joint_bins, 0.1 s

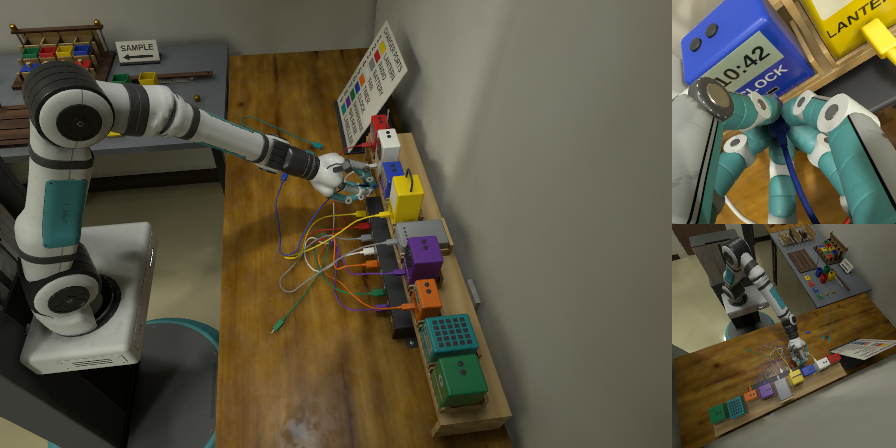R joints -29 20 115 -112 27 -50, 687 229 115, 85 0 -52, -52 -1 -85, 7, tips 0 -17 144, 11 -5 147, 6 6 144, -6 5 144, -12 -4 146. Torso joints 470. Base. Camera 512 -505 906, 9 62 -78, 99 -13 1

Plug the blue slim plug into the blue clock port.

128 129 128 127 128 129 0 128 128 128 128 128 128 128 128 128 128 128 128 128 128 128 128 128 128 128
